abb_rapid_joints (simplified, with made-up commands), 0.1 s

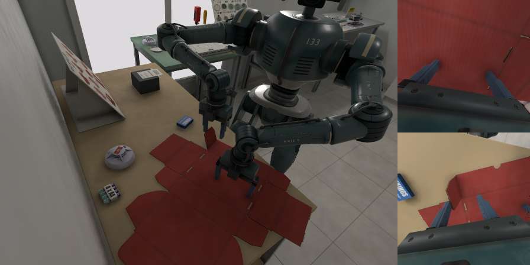R joints 88 40 -98 114 86 -78 75, 392 -119 86, 0 7 -100, 0 100 7, 61. L joints 83 13 -104 73 88 -73 62, 509 37 15, 0 0 -100, -1 100 0, 110. Torso joints 394. Base. Camera 964 146 620, -65 -38 -66, -56 83 8
T_ROB_R: MoveAbsJ [87.5,40.3,-98.0,114.5,85.7,-78.5,74.7], v10, fine, tool0;
T_ROB_R: g_MoveTo 61.1;
T_ROB_L: MoveAbsJ [83.2,12.7,-104.0,72.6,88.1,-73.2,61.5], v10, fine, tool0;
T_ROB_L: g_MoveTo 110.0;
Set_torso [393.9];
Set_base [0.0,0.0,0.0];

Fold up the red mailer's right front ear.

T_ROB_R: MoveAbsJ [84.3,38.8,-95.6,113.3,85.9,-72.0,74.4], v200, fine, tool0;
T_ROB_R: g_MoveTo 60.3;
T_ROB_L: MoveAbsJ [81.7,12.3,-104.4,71.2,88.0,-71.8,60.7], v100, fine, tool0;
Set_torso [392.2];
Set_base [0.0,0.1,0.0];
